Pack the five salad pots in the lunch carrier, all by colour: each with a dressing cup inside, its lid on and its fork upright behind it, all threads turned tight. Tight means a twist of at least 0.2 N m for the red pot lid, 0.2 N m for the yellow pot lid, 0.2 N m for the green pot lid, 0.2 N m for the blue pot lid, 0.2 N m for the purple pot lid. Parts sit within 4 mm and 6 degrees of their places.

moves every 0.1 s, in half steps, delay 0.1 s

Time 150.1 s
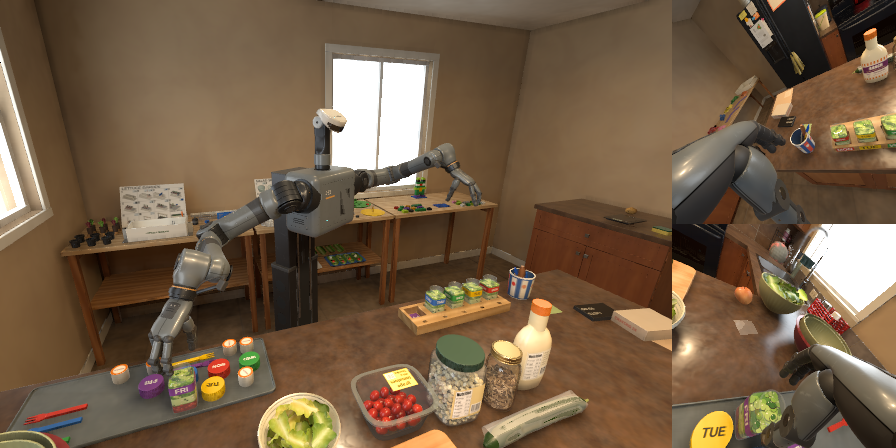C519 R408636410501600500471501404068t517504624i527589625m506589625r487540566e393601521 L638584589500600500419500559096t517513622i529394623m506393625r482393621e574572675

R493538495
R493544495t500503500m500495500
R497540497t500503500i500497500
R501530498t500503500
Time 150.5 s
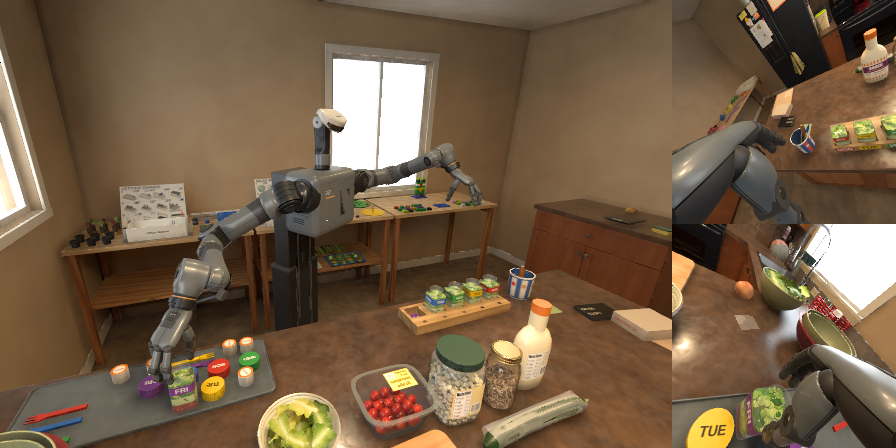C519 R407643409500600500471500404061t517507624i527585625m506584625r487540566e394603521 L638584589500600500419500559096t517513622i529394623m506393625r482393621e574572675

R500520500t500503500
R499508502t500503500i500499500m500498500
Rt500501500m500500499
Rt500502500i500498500m500498500
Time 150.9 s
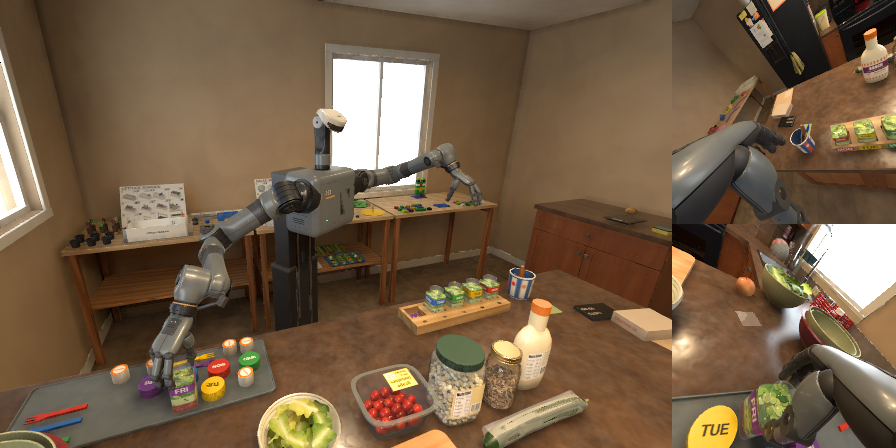C519 R407647409500600500471500404056t517510624i527583625m506582625r487540566e395605521 L638584589500600500419500559096t517513622i529394623m506393625r482393621e574572675

R500500500t500500499i500500499m500501500
hold
Rt500499500i500501500
Rt500505500i499495500m500495499
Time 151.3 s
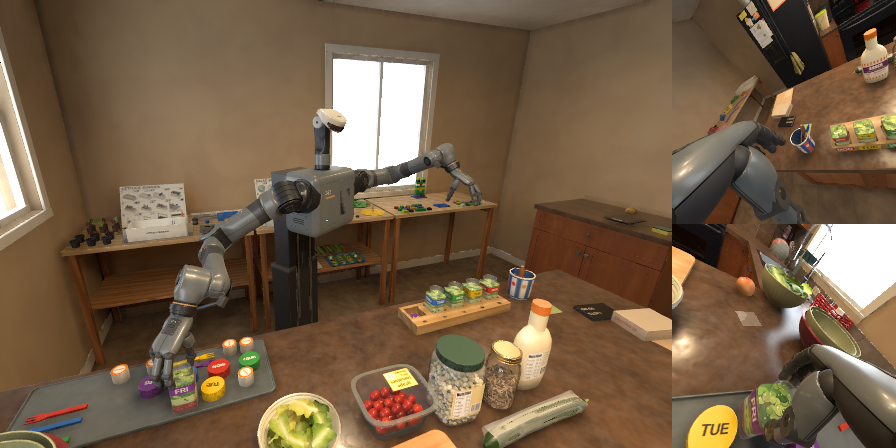C519 R407647409500600500471500404056t517511623i527583624m506583625r487540566e395605521 L638584589500600500419500559096t517513622i529394623m506393625r482393621e574572675

Rm500495500
Rt500505500m500495500
Rt500499500i500495500m500501500
hold
